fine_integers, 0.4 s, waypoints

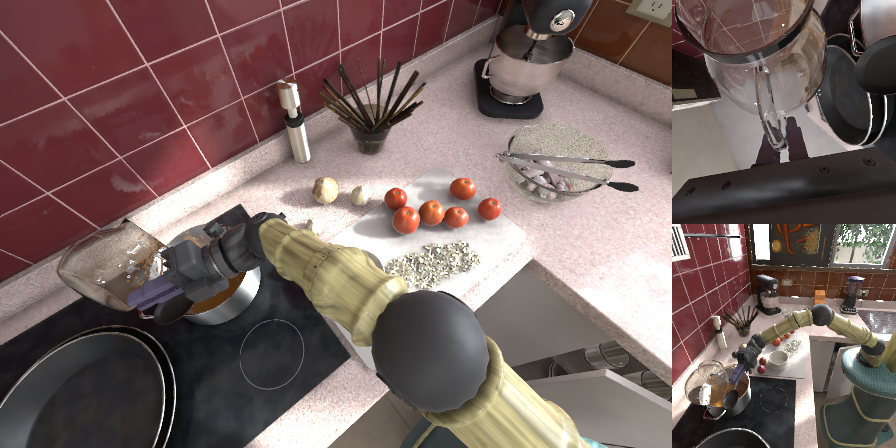R 720 315 1150, 24 97 -10, -7 -9 -99, 11. Camera 392 148 1602, 43 -29 -85, -64 -77 -6
72026,31526,114990,-16557,2435,-1417,1080

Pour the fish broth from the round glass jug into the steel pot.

71166,31360,114191,-19499,848,-3031,47
